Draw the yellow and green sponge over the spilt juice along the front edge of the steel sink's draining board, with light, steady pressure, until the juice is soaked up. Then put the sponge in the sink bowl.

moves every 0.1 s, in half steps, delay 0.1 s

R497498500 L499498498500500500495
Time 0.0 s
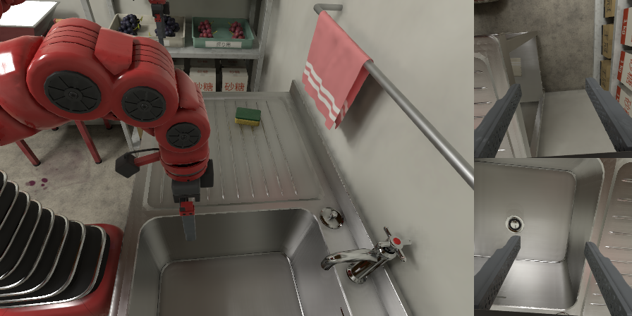C547 R483611316500600500488500599080e435542304 L431619516500600500489500599080e389548489

L514496492502500496500
L538494485504500492485
L573490472507500485500
R498498497 L607488458510502480491
L631486446513502474500
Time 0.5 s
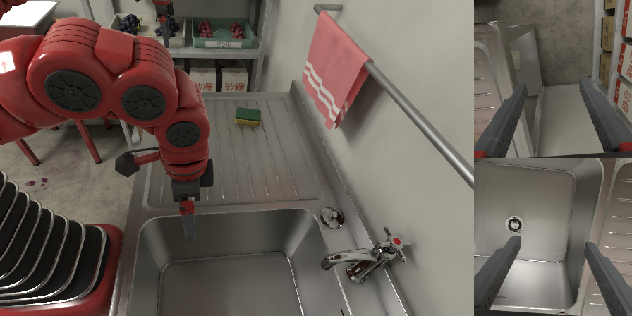C547 R483611316500600500488500599080e435542304 L437618514503600502488499599065e392549487

Re506500501 L643486435514502471490e561528441
Re504500502 L643486425512500469500e561534437
L643486418511500467491
L638486411510500469500
L635482406510500469491
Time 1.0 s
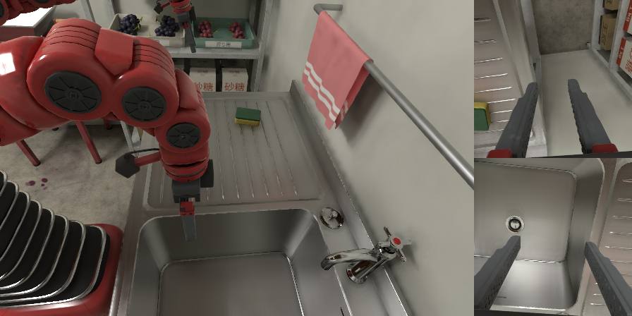C547 R483611315500600500488500599080e435542304 L467616500524597510488492599037e403553477

L630482400507502468500
L628482397507502468491
L621484391506500467500
L618484386504500468492
L611484384502500469500
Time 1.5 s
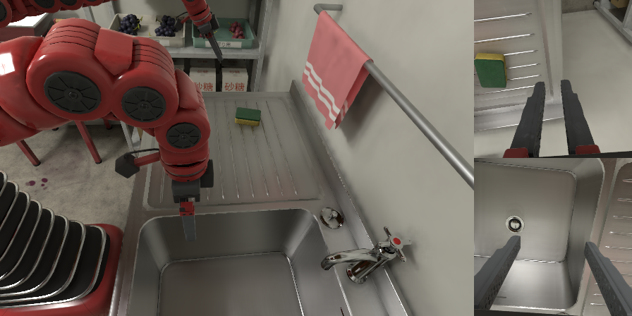C547 R483611315500600500488500599080e434542304 L494613480543589514487490599012e414554463

Re507500503 L603484380502502472500e547520417
Re507500503 L587486391501502474500e540530425
L568488412501502477500
L543490443
L518498470500500493503
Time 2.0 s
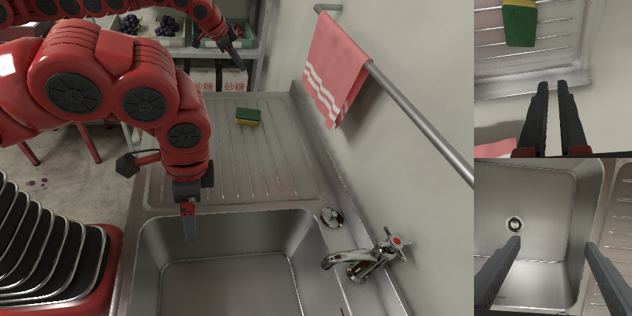C547 R483611315500600500488500599080e435542304 L513611459558580515486492599011e422558448

hold
L499498496500500497500
L499498498500500497495
hold
L497496500500500500500
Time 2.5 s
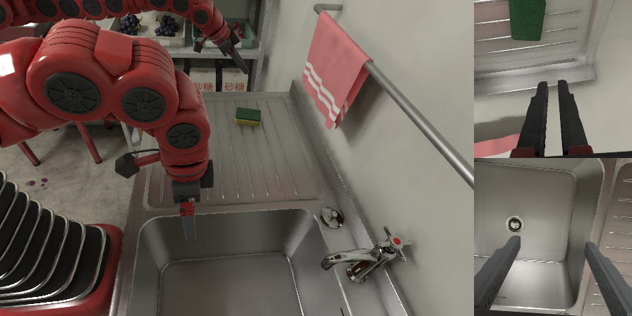C547 R483611315500600500489500599080e434542304 L514611456560579515486492599007e423559445

hold
hold
hold
hold
hold
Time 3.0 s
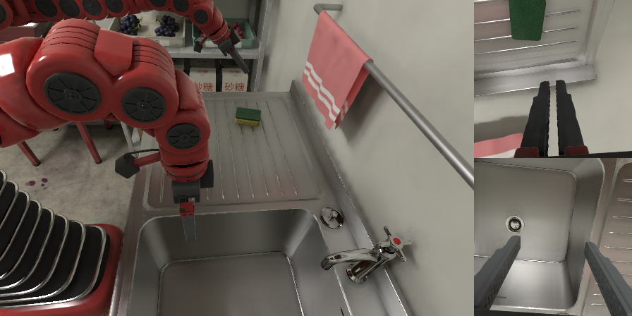C547 R483611315500600500488500599080e434542304 L514611456560579515486492599007e423559445

L496496501
L494496502
hold
hold
hold
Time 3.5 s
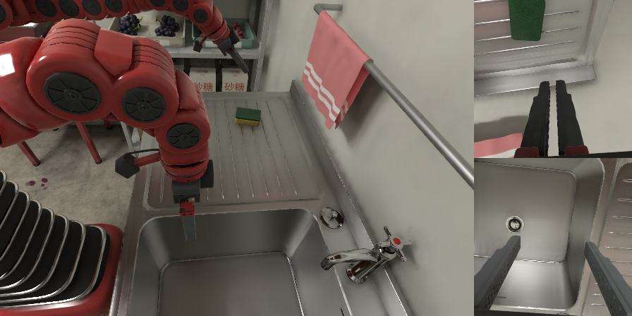C547 R483611315500600500488500599080e434542304 L514610456560579515486492599007e423559445

hold
R497502500 L497502500
R497514500e504516502 L497512500e504516499
R497530500e504532502 L497530500e506534498
R497548500e504548502 L497548500e504550499
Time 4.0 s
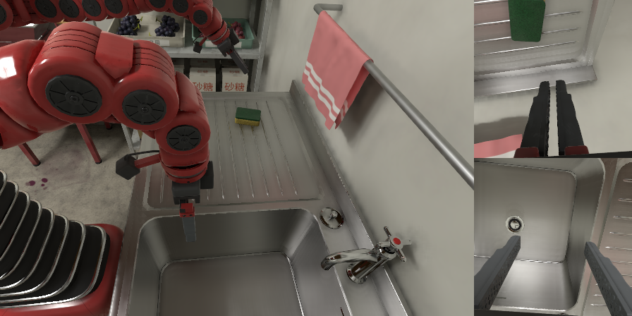C547 R483612315500600500488500599080e434543304 L514612456560579515486492599007e423559445

R498562501e505560504 L497562500e504560499
R498564501e505562504 L497564500e502560499
R497562500e504560502 L497562500e502558499
R497558500e504558502 L497558500e504558499
R497554500e504554502 L497552500e504556499
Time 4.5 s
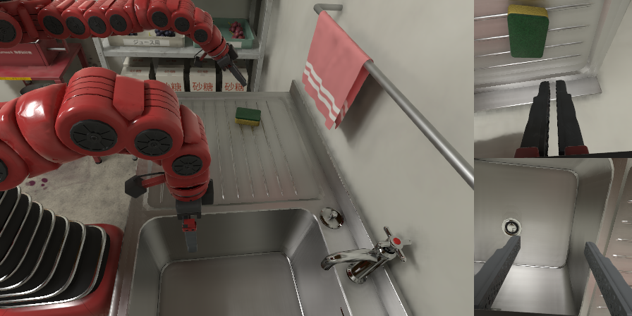C547 R483625315500600500488500599080e435554304 L514624456560579515486492599007e423570445

R497550500e504554502 L497550500e504556499
R497554500e504556502 L497552500e504556499
R497552500e504556502 L497552500e504556499
R497542500e504550502 L497542500e504550499
R497524500e504532502 L497526500e506532501
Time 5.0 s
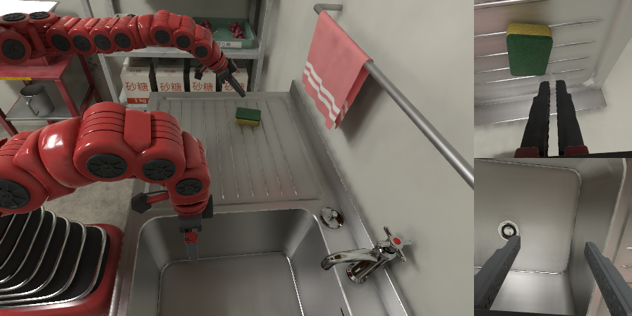C547 R483636315500600500488500599080e435566304 L514636456560579515486492599007e423582445

Re506516501 L497510500e504518499
hold
hold
hold
hold
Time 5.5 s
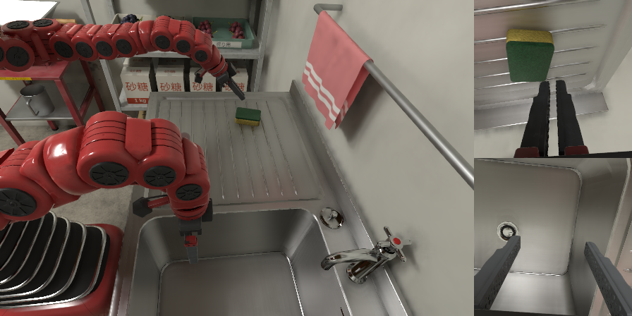C547 R483638315500600500488500599080e435570304 L514638456560579515486492599007e423586445

L517516493498500501500
L535534487498500504500
L546550482496502505500
L543552481
L526552484498500504500
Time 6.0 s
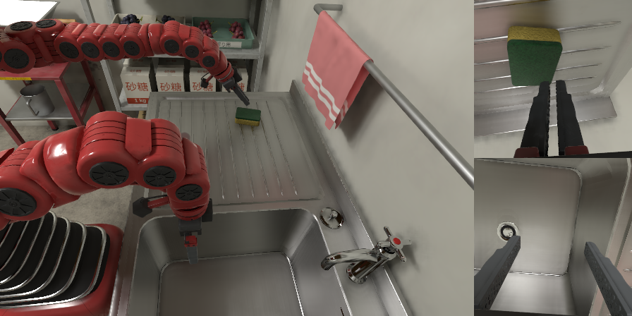C547 R483638315500600500488500599080e435570304 L520644454558580513487493599007e428586443

L510544486
R496498501 L489530478498500504500
L476518466497500507500
L466508456497500510500
L462506451495500511500
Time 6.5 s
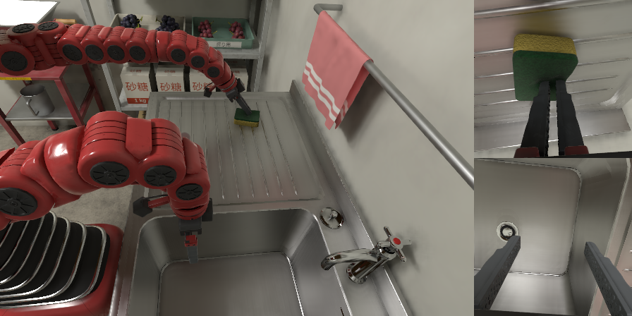C547 R483638316500600500488500599080e435570304 L521651450556582512487494599007e433587439

L460504447494500512500
L460504447494500512500
L460502447495500513500
R497498500 L460502447495502513500
L462502446495502513500
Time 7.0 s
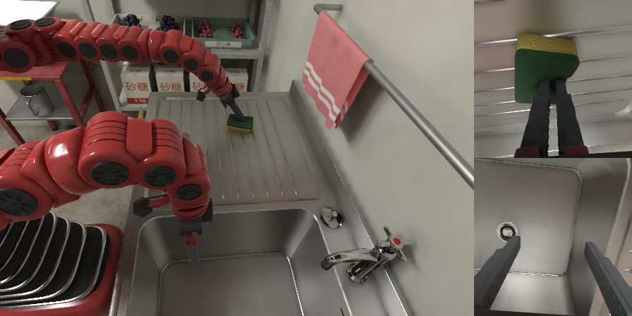C547 R483638315500600500488500599080e435570304 L514651440550586510487496599007e430585436

L460504447495502513500
L462502446494500512500
L461502445494500512500
L461502445494500512500
L462502446495502513500
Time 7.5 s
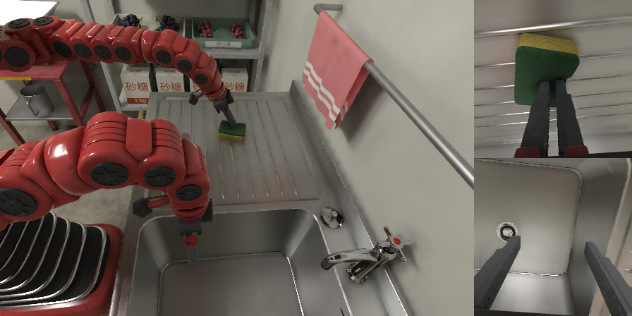C547 R483638315500600500488500599080e435570304 L506651430543590507488498599007e428584432

L462500446495502513500
L462502446495500513500
L461502445494500512500
Re504498502 L462502446494500512500e500494476
R498496501 L460502447495502513500
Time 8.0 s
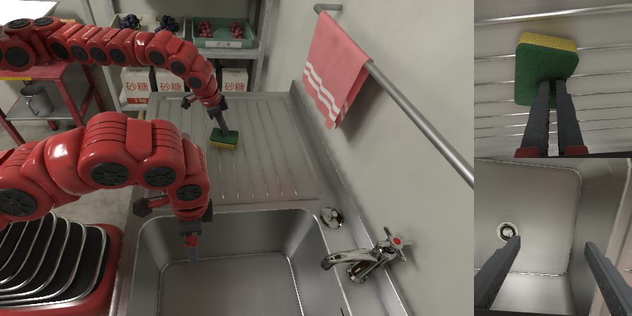C547 R483638315500600500488500599080e435570304 L499652419536593504489500599007e426584427

L460502447497502512500
L461502445497502512500
L462500446494500512500
L463496448494500512500
L466488453495500511528
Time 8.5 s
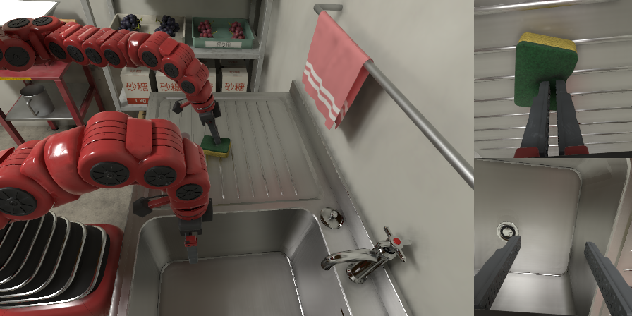C547 R483638315500600500488500599080e435570304 L492652409528596501489502599007e425583423

L475458471
L484428494498500504540
L490416517500500503540
L494424529498500501540
L495448523
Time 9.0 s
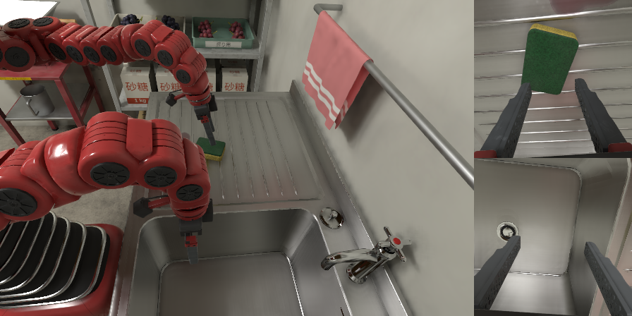C547 R483638315500600500488500599080e435570304 L488642406525597500489503599061e424580422

hold
hold
hold
R497498500 L497496502
hold
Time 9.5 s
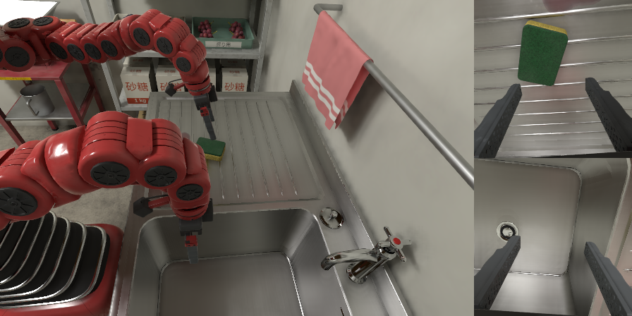C547 R483638315500600500488500599080e435570304 L488637408524597499489504599080e424577423

R499498513500502500500 L499498516
R508498536502504499500 L498498538500496500500
R517496572503508498500 L496498570500492500500
R525494607505512497500e531510571 L493498601500488500500
R526494633505516497500e532512590 L489498623500486500500
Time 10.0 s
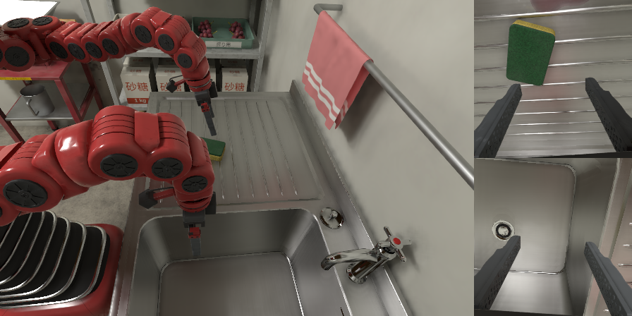C547 R485638322500600501491499600080e436569307 L488637415524597500486504599080e424577426

R525494649505518497500e534508606 L486498633500486500500
R519496654505518497500e527498611 L480498634500486500500
R512494658507518495500e520486614 L475498633500484500500
R505494659507518495500e513494611 L468498634500484500500
R498494659508518497500e511504615 L464500632500484500500
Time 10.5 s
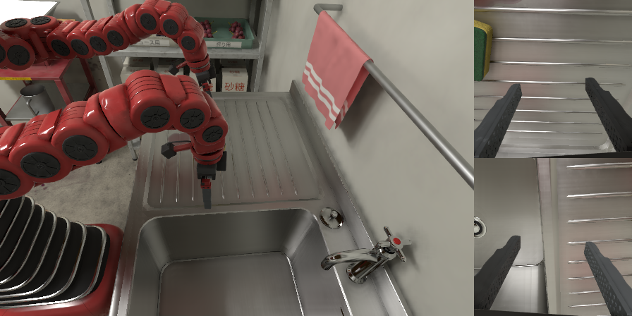C547 R490638352503600505503495600080e442570327 L485637441524597502476504597080e420579441

R492492658508518497500e504506613 L458498631500484500500
R484496656506518498500e498498617 L454500629501484502500
R479496653506518498500e492500616 L451498628501484502500e466492576
R472496647506516498500e487506613 L447496626501484502500e459482581
R472494630506514498500 L441496623500484500500e454486577
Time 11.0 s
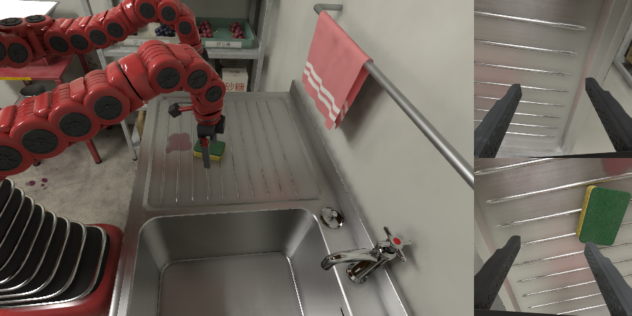C547 R488637384504600508516491598080e442569350 L477637468524597505466504594080e413580456

R476494603505510497500 L437498619500484500500
R482496567503508498500 L441498603500486500500
R488496535 L450498585500490500500
L463498556500492500500
R496498501 L479498530
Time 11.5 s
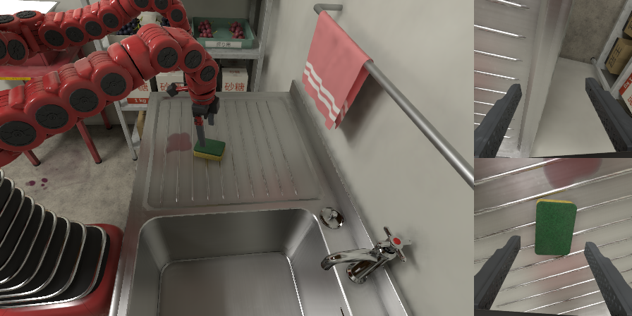C547 R484636401506599511522488597080e439568365 L466637490523597507457504590080e404579470

hold
hold
L496496498
hold
hold
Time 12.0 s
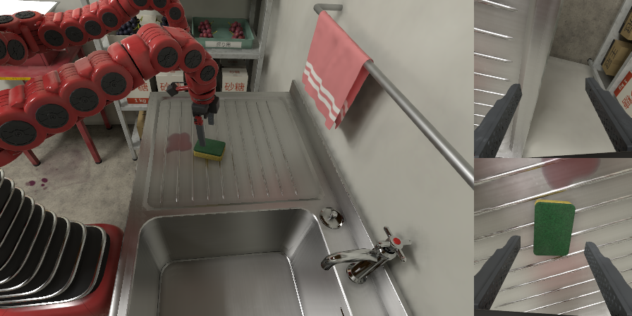C547 R484636401506599511522488597080e439568365 L464637492523597507456504589080e402580472

hold
R495496496
R493496493 L499496496
L500496493
hold
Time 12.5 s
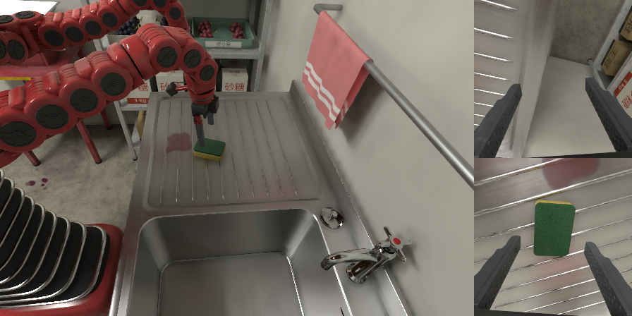C547 R484636401506599511522488597080e439568365 L464637492523597507456504589080e402580472

hold
hold
L497498500
hold
R500508497
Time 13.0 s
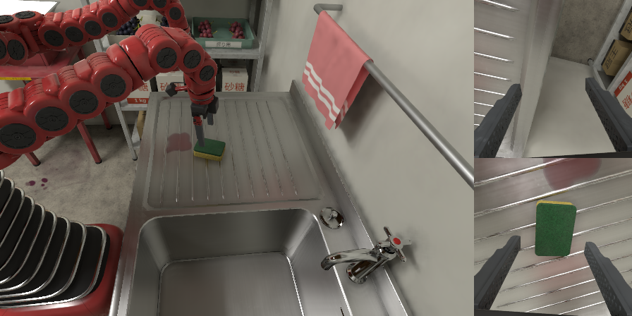C547 R484636401506599511522488597080e439569364 L465637492523597507456504589080e402579472

R506526498500500497500
R511548502499500496500e503544508
R512564503500500493500e503566510 Le504500499
R513570505e502574513 Le504500499
R512560503
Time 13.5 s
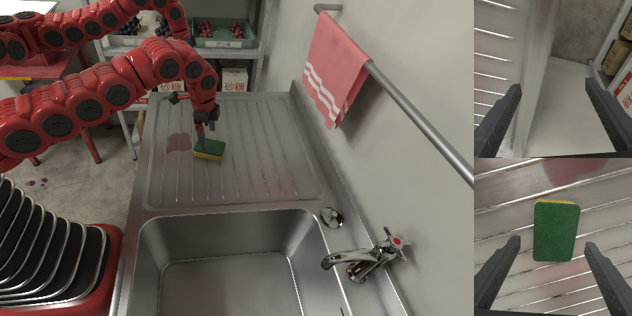C547 R485643401508599510522488597080e439574365 L465637492523597507456504589080e402580472

R507552503
R504544502
R501532502
R500518500
hold
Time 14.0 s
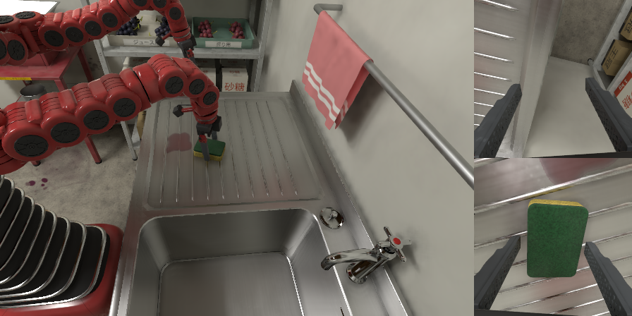C547 R487655403509599510522488597080e440582368 L465637492523597507456504589080e402580472

hold
R496498498500500500464
hold
hold
hold
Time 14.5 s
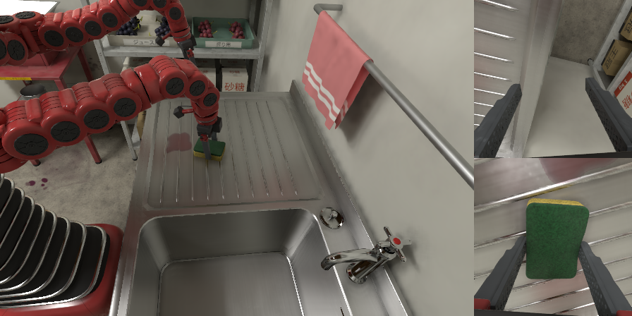C547 R488655403509599510522488597056e440582368 L465637492523597507456504589080e402580472

hold
hold
hold
R497498495500500500497
hold
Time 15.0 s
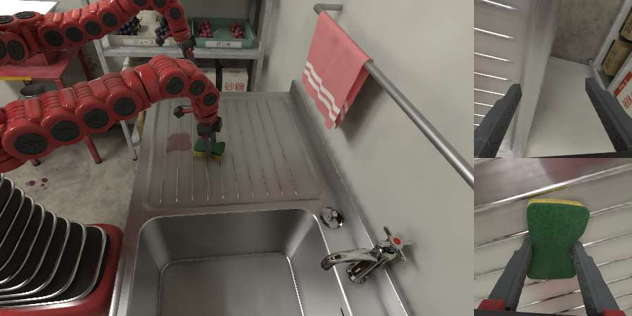C547 R488655403509599510522488597046e440582368 L465637492523597507456504589080e402580472

hold
hold
hold
hold
R482478496500498500500e495506489 Le504500499
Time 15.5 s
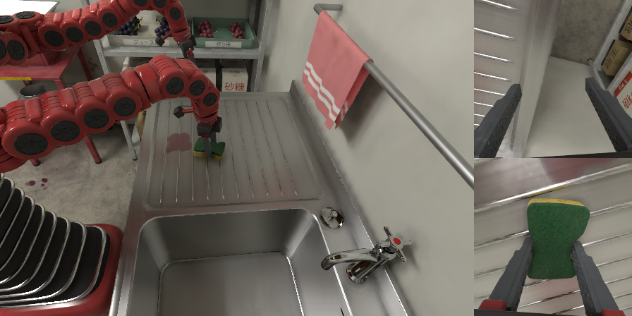C547 R488655403509599510522488597045e440582368 L465637492523597507456504589080e402580472

R467460492500494500500e489492478 Le503500500
R449454490497484502500e484482474 Le504502499
R435464485493474507500e485468479 Le504500499
R431486486490466510500e486476490
R434502483488464511500e488486497
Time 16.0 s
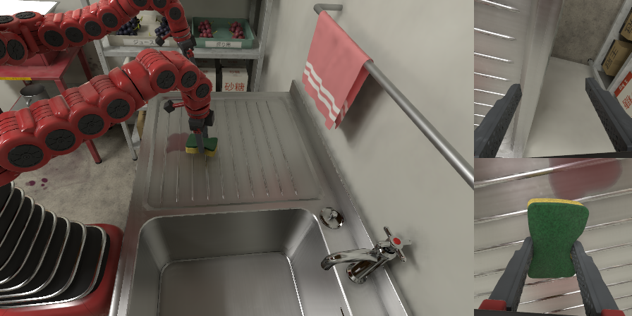C547 R480649402507599509513490599045e437581364 L464637492523597507456504589080e402580472

R442516485490470510500
R451526486493478507500
R460534489
R470538492
R479528495500498503500
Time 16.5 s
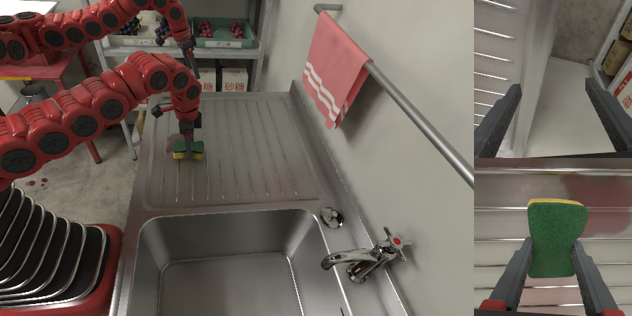C547 R470654399501600504496496600045e434581362 L465637492523597507456504590080e402580472

hold
hold
hold
hold
hold
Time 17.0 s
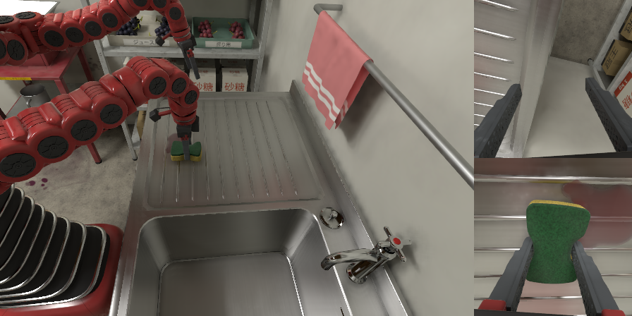C547 R468656399500600504496496600045e433583362 L465637492523597507456504589080e402580472

R490500517
R482500540
R474500560
R469500571
R469498576
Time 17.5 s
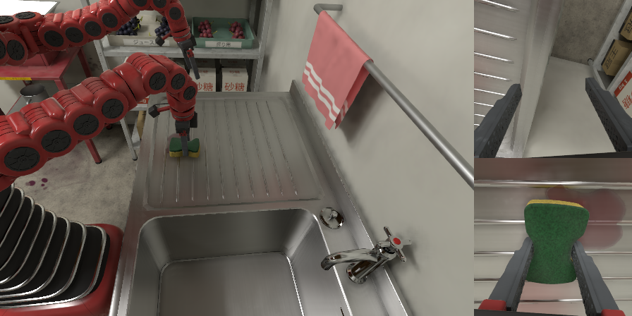C547 R466656405500600504496496600045e432583366 L465637492523597507456504589080e402580472

R469498576
R467498578
R469498576
R463498573
R458498565
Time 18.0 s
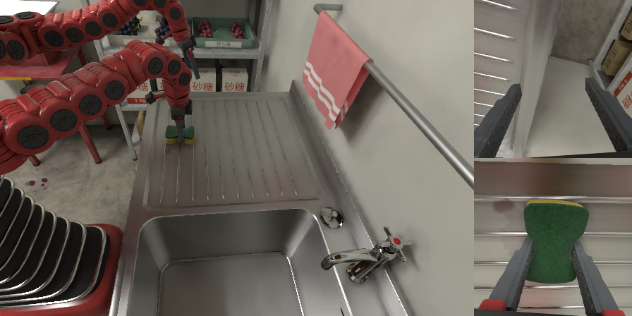C547 R460656420500600503496497600045e429582378 L465637492523597507456504589080e402580472

R448500537
R443500506
R461500469
R485500444
R509500430 L498496497
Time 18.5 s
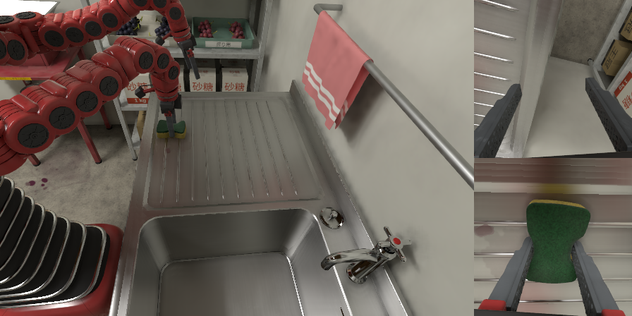C547 R452656424500600504495496600045e424582381 L464637492523597507456504589080e402580472

R520500424
R526500423
R528500419
R530500417
R528500419
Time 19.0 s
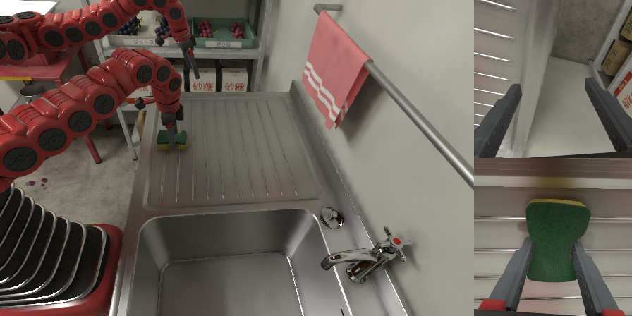C547 R456656410500600504496496600045e426584368 L465637492523597507456504590080e402580472

R527500424
R523500432
R517500451
hold
hold
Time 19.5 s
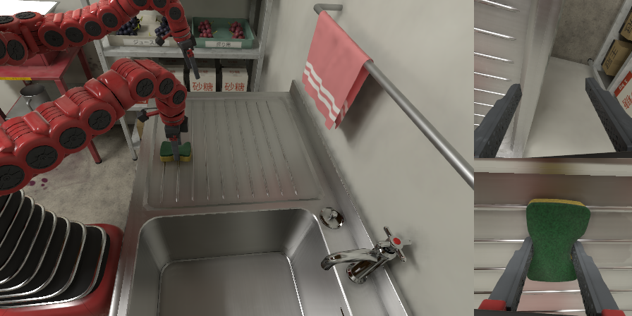C547 R461656397500600504495496600045e428584357 L465637492523597507456504589080e402580472

R500502493
hold
hold
R507482475
R517464451
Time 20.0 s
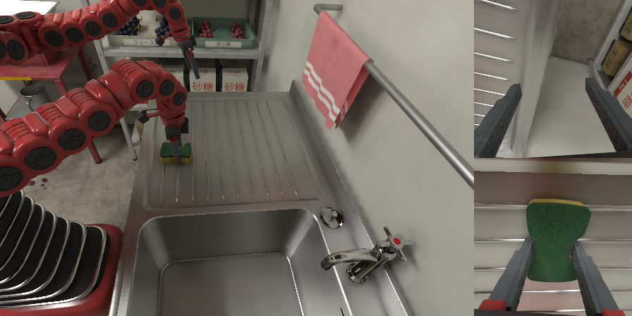C547 R461656397500600504495496600045e428584356 L464637492523597507456504590080e402580472

R531448419500496500500
R540440398500490500500
R547450380500478500500
R550466371498466501500
R552480362498456501500 L499498498
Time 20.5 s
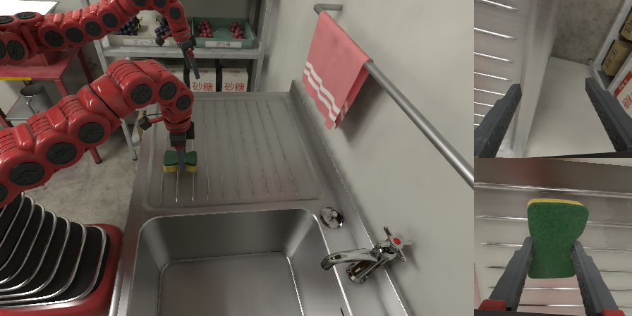C547 R468647379500600504488496599045e430581346 L464637492523597507456504589080e402580472

R549488359498454501500
R543494354500452500500
R538496353500452500500
R531496350499452498500
R525498352499452498500
